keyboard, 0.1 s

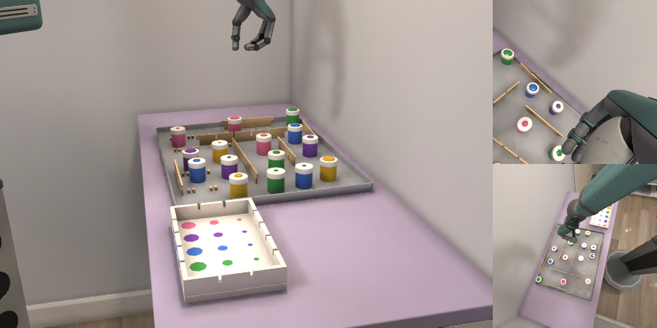R 1 209 1268, -28 96 -2, 94 28 19, 11, tips 15 18 125, 20 44 118, 4 44 116. Base. Camera 504, -1 37 93, 100 2 0

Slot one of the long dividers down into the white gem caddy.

> f9
